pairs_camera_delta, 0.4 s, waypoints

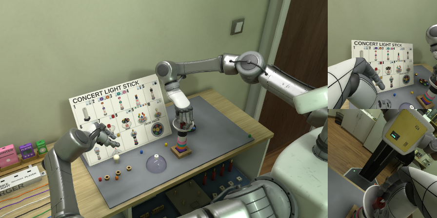R 81 57 1292, -1 84 54, 54 45 -71, 29, tips 15 28 134, 26 73 136, 6 73 136, -11 44 71. L -177 112 1092, 60 39 69, 46 53 -71, 13, tips 15 -30 134, 16 -71 135, 7 -47 80, -11 -43 71. Base. Camera 986, 3 -81 -59

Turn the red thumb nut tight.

R: position x=+0 y=+0 z=-2 rotation rx=+2.2 ry=-43.0 rz=-32.1 grip=-1 thumb thumb_x=+0 thumb_y=+0 thumb_z=+0 index index_x=-1 index_y=+1 index_z=-1 middle middle_x=+0 middle_y=+0 middle_z=+0 ring ring_x=+0 ring_y=+0 ring_z=+0 | L: position x=+0 y=+0 z=+0 grip=-1 thumb thumb_x=+0 thumb_y=+0 thumb_z=+0 index index_x=+0 index_y=+1 index_z=+0 middle middle_x=+0 middle_y=+0 middle_z=+0 ring ring_x=+0 ring_y=+0 ring_z=+0
